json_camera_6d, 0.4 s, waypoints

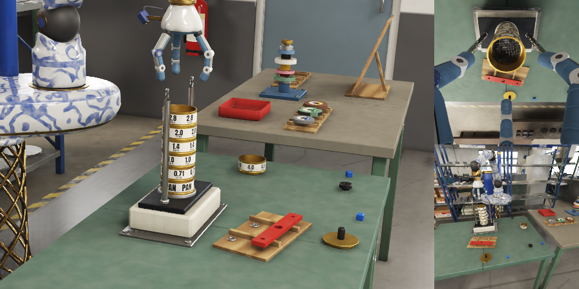R -82 -159 1597, -5 96 28, 73 -16 66, 90, tips 0 -53 147, 46 27 147, -46 26 147. Base. Camera 1384, 4 -96 -28
{"arm": {"position": [-0.082, -0.159, 1.597], "rotation": [-0.679, -0.234, 0.696, 0.733, -0.155, 0.663], "gripper": 0.090, "thumb": [0.000, -0.053, 0.147], "index": [0.046, 0.027, 0.147], "middle": [-0.046, 0.026, 0.147]}, "base": [0.000, 0.000, 0.000]}

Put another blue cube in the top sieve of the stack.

{"arm": {"position": [-0.082, -0.165, 1.596], "rotation": [-0.679, -0.237, 0.695, 0.733, -0.155, 0.663], "gripper": 0.090, "thumb": [0.000, -0.054, 0.147], "index": [0.046, 0.027, 0.147], "middle": [-0.046, 0.027, 0.147]}, "base": [0.000, 0.000, 0.000]}
